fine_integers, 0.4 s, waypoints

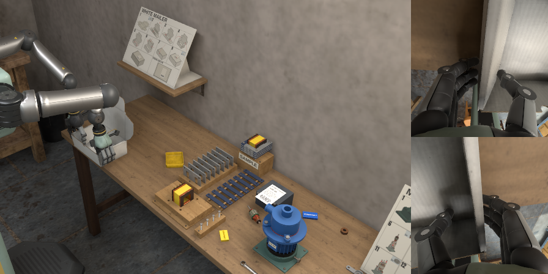R 470 -140 827, 0 -15 -99, 1 -99 15, 50, tips 0 -59 143, 23 7 146, 0 8 146, -23 8 147. L 468 99 833, 0 -3 -100, 1 -100 3, 35, tips 0 43 146, 23 -10 147, 0 -10 146, -23 -10 147. Base. Camera -364 -1658 2160, 57 58 -58, 72 -69 2
47033,-14003,82667,29909,78,-11,4959,0,-5922,14345,2303,740,14640,0,807,14568,-2303,835,14692,46812,9918,83333,31094,165,-77,3497,0,4296,14603,2303,-965,14694,0,-971,14639,-2303,-1001,14665,0,0,0

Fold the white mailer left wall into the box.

46867,-14251,82224,29621,63,-142,3702,0,-5306,14564,2303,642,14659,0,845,14534,-2303,847,14654,46827,9919,83341,31112,162,-59,0,0,247,13377,2303,-947,14724,0,-972,14707,-2303,-992,14708,0,-27,1
